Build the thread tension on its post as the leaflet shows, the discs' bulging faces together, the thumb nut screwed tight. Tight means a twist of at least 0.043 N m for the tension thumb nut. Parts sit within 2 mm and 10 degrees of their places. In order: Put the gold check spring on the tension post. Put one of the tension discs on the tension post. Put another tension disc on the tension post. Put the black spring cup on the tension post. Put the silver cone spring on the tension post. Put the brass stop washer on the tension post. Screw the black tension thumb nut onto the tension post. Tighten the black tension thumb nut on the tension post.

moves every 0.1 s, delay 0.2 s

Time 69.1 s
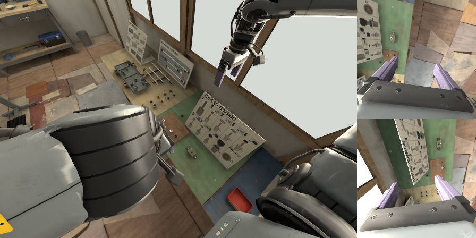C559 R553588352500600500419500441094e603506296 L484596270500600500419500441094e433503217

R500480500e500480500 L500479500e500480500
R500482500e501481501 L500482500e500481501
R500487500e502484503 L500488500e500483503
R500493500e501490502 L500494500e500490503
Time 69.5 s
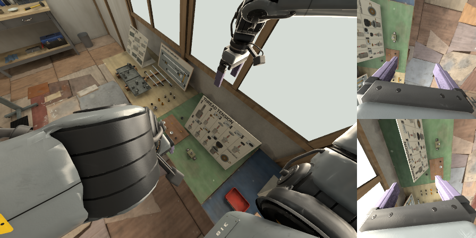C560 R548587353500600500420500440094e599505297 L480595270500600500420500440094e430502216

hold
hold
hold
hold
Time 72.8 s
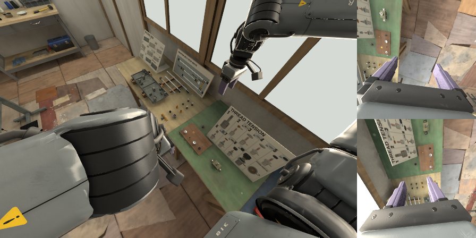C560 R553606344500600500423500437040e610521298 L481601269500600500420500440094e430507216

R514543478500491500500
R514543478500491500500
R514543477500491500500
R514543477500491500500
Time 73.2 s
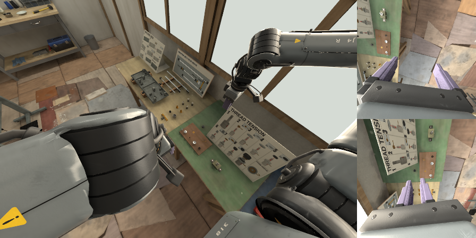C560 R560625335500600500432500427022e620534299 L481601269500600500420500440094e430507216

R514543478500491500500e513522498
R514544478500491500500e510515497
R513544479500491500500
R509546481500490500500
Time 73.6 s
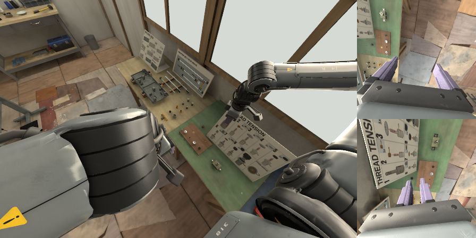C560 R565642326500600500442500419022e626542298 L481601269500600500420500440094e430507216

R501545488500491500500
R492541496500492500500
R487537501501493500500
R484535504501493500500e501593495
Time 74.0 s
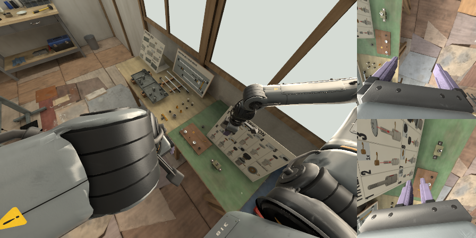C560 R567662319500600500454500411022e628553300 L481601269500600500420500440094e430507216

R481533507500493499500e491591494
R477533509500493499500e480570499
R475537510500492500500e475553502
R476541509501491500500
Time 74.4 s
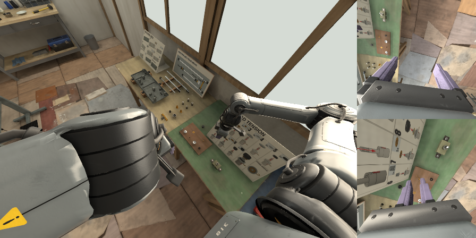C560 R559678322500600500464499407022e628589300 L481601269500600500420500440094e430507216

R478542508501491500500e476532503
R481540507500493500500e479517507
R487535507501495500500e483509508
R491530505e488508504
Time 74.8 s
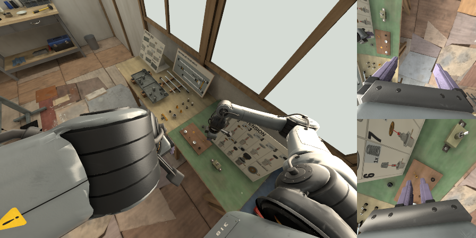C560 R549696325500600499476499403022e617608301 L481601269500600500420500440094e430507216

R495525503501499500500
R497519502
R499512501500500500500
R500507500
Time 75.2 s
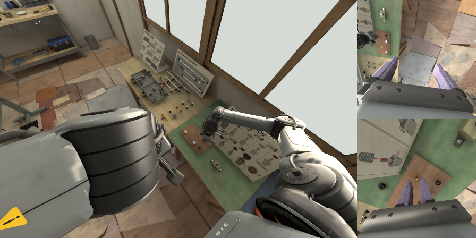C560 R546709327500600500480500402022e610613302 L481601269500600500420500440094e430507216

hold
hold
hold
hold
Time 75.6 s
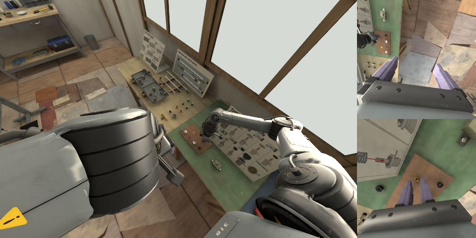C560 R546711327500600500480500402022e609615302 L481601269500600500420500440094e430507216

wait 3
R500504500500499500493
R500509500500498500500
R500511499500497500500
R500511499
R500508500500499500500
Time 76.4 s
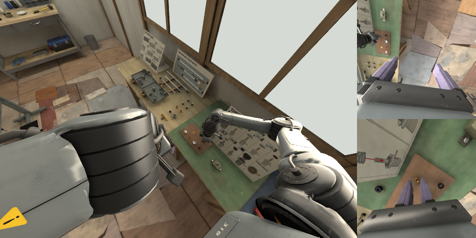C560 R546714327500600500482500402022e609616301 L481601269500600500420500440094e430507216

R500505499
R500502500
R501501500
hold
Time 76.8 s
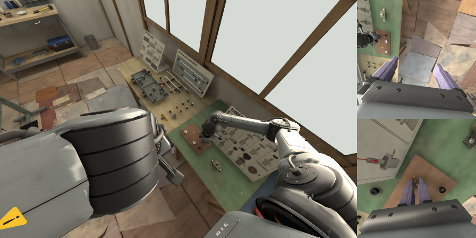C560 R546717327500600500483500401015e608617301 L481601269500600500420500440094e430507216

R500500500500500500494
R500500500
hold
hold
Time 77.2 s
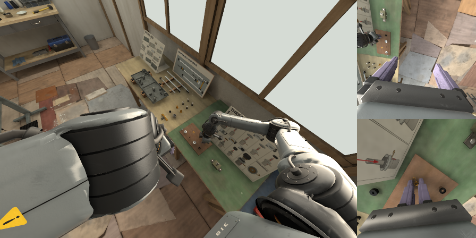C560 R546717327500600500483500401015e608617301 L481601269500600500420500440094e430507216

hold
hold
R500500500500500500497
R500499500
R500495500
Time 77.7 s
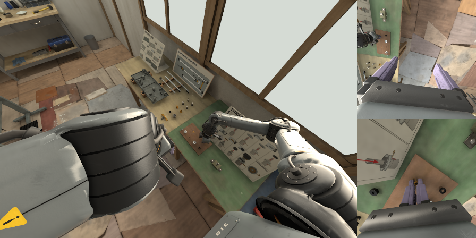C560 R546717327500600500483500401009e608617301 L481601269500600500420500440094e430507216

R500489500
R501478498500502500500
R503469494500506500500
R508466482500514500500
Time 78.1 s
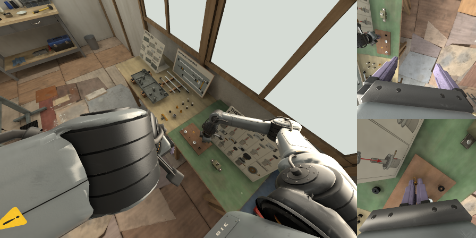C560 R546713327500600500483500401009e609616301 L481601269500600500420500440094e430507216

R513468469500522500500
R517478459500525500500
R519488455499526500500
R519495453499525500500
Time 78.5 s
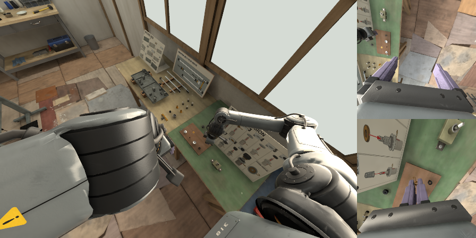C560 R551698314500600501455501411009e619606300 L481601269500600500420500440094e430507216

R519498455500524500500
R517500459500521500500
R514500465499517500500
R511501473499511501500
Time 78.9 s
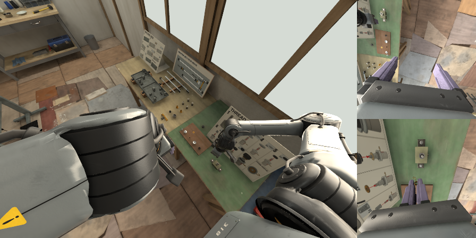C560 R559697295501600501426501432009e627597297 L481601269500600500420500440094e430507216

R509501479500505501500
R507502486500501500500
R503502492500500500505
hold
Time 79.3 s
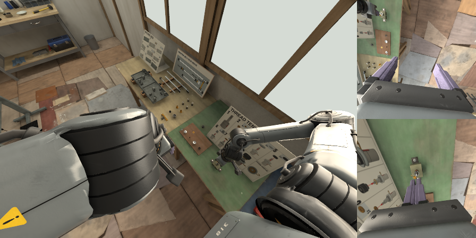C560 R563698285500600500420500440003e630593295 L481601269500600500420500440094e430507216

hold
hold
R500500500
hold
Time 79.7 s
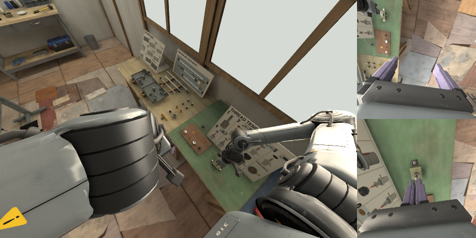C560 R564698284500600500420500440006e630593295 L481601269500600500420500440094e430507216

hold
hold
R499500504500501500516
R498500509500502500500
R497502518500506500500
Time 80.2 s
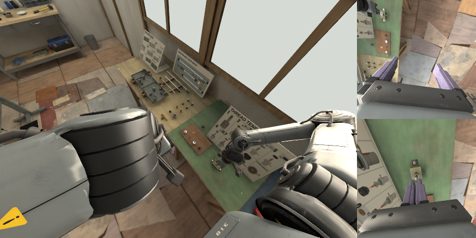C560 R564698284500600500420500440006e630593295 L481601269500600500420500440094e430507216

R496505525500511500500
R496513528500514500500
R496522526500516500500
R497526517500515500500
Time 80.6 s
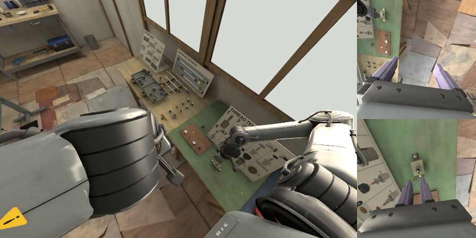C560 R562699293500600500413500451022e629596296 L481601269500600500420500440094e430507216

R498527508500512500500
R500523502500508500500
R501518500500504500500
R500512500
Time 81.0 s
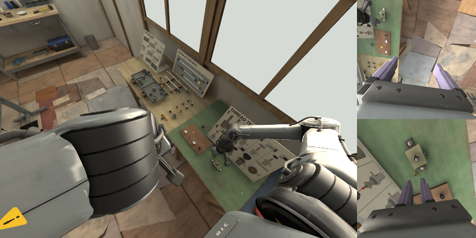C560 R561711300500600500405500469022e626605293 L481601269500600500420500440094e430507216

R500508500
hold
hold
hold
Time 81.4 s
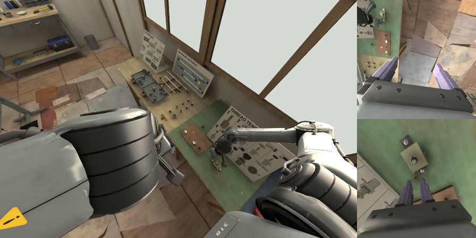C560 R561716300500600500404500471022e626607292 L481601269500600500420500440094e430507216

R500500500
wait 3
R500502500
R500505500500500500493
R500506500
R500504500
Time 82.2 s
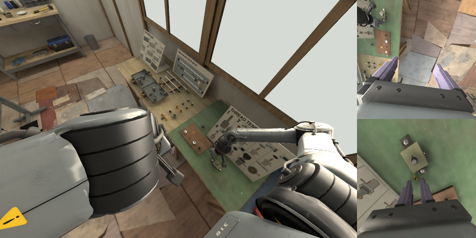C560 R561716300500600500404500471022e625608292 L481601269500600500420500440094e430507216

R500503501
R500504501
R500504500
R500503500
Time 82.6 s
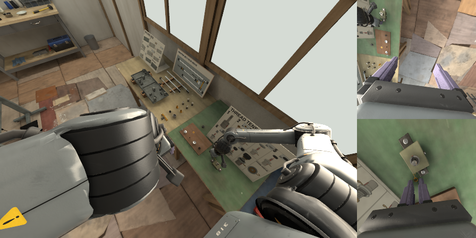C560 R561718300500600500404500471015e625609291 L481601269500600500420500440094e430507216

R500503500
R500503500
R500502500
hold
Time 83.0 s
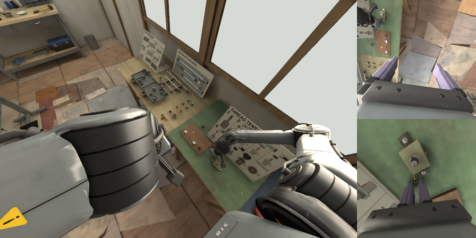C560 R561720300500600500404500471015e625610291 L481601269500600500420500440094e430507216

hold
R500500500500500500493
hold
hold
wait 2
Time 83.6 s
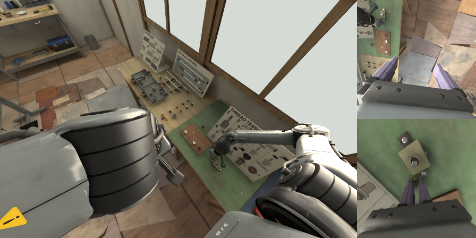C560 R561720300500600500404500471013e625610291 L481601269500600500420500440094e430507216

hold
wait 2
R499495501
R499491501500499500500
R499491502500489500500
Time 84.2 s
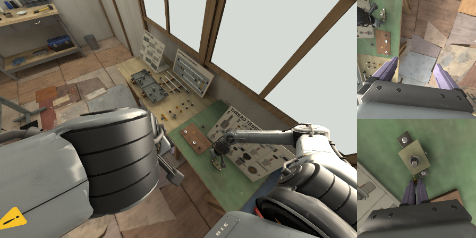C560 R561720300500600500404500471010e625609291 L481601269500600500420500440094e430507216

R498493502500478500500
R498495501500470500500
R499496501500465500500
R499497502500462500500
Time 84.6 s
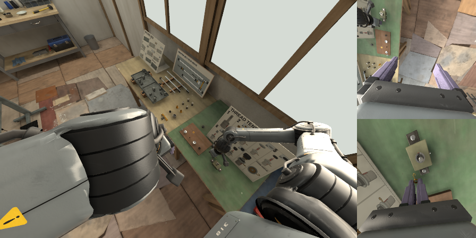C560 R561716301500600500413500451010e625608292 L481601269500600500420500440094e430507216

R499498502500461500500
R498499502500462500500
R498499501500462500500
R497499502500462500500
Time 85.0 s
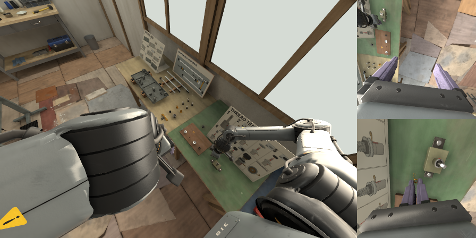C560 R560715301500600500461500408010e624606295 L481601269500600500420500440094e430507216

R497499502500462500500
R497499502500462500500
R498500502500461500500
R498500502500461500500
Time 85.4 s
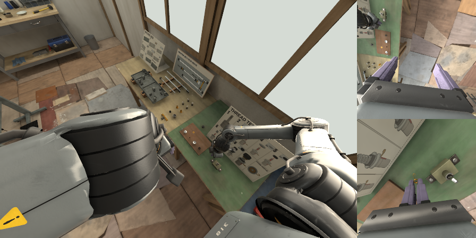C560 R559715302500600500511500401010e623606296 L481601269500600500420500440094e430507216

R498500502500462500500
R498500502500462500500
R497500503500462500500
R497500502500462500500
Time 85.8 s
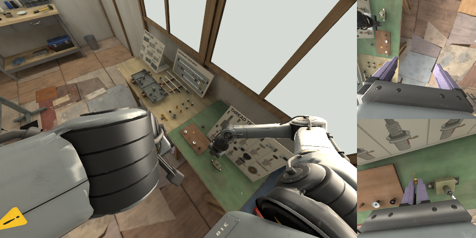C560 R558715303500600500570500428010e622605298 L481601269500600500420500440094e430507216

R497501502500461500500
R498501502500461500500
R498501502500462500500
R498501502500462500500
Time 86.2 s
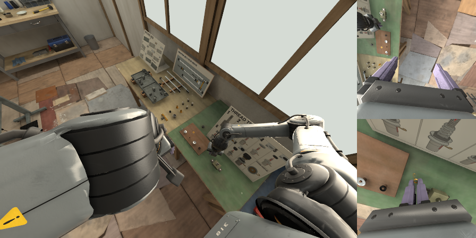C560 R557715304500600500596500472010e621605299 L481601269500600500420500440094e430507216

R498502502500462501500
R498503501500462501500
R499504501500463500500
R499506501500473500500
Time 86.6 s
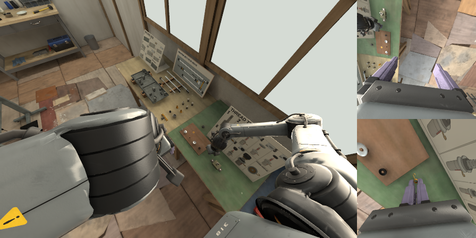C560 R556716305500600500593500536010e619605300 L481601269500600500420500440094e430507216

R499509501500486500500
R500509500500494500500
R500506500
R499503502
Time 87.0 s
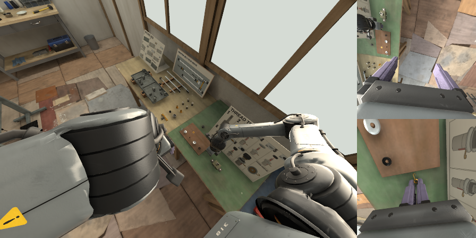C560 R555719305500600500580500560010e618607301 L481601269500600500420500440094e430507216

R497500503
R497497503
R499496502
R499494503
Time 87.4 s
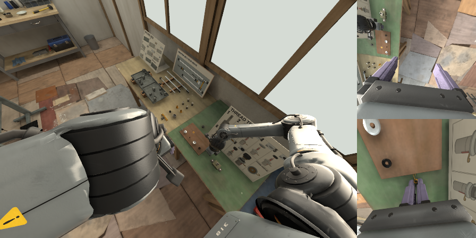C560 R555720306500600500580500560010e617608301 L481601269500600500420500440094e430507216

R498494504
R497494505
R496494506
R496495507
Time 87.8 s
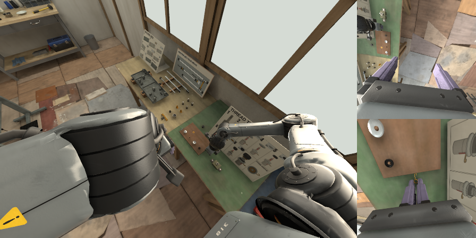C560 R554717306500600499580500560010e617607301 L481601269500600500420500440094e430507216

R495496508
R495498508
R494499508
R493500508
